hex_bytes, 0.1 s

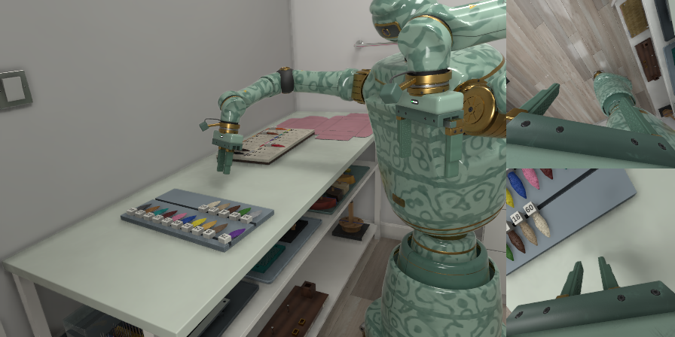R -137 413 1192, -23 96 -18, -59 0 80, 29. L 282 240 645, 4 100 1, -26 0 97, 110. Base. Camera 490, -3 33 94, 100 10 0

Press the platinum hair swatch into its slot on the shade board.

90F7398508327DD760BC5800800800800800800000800800800
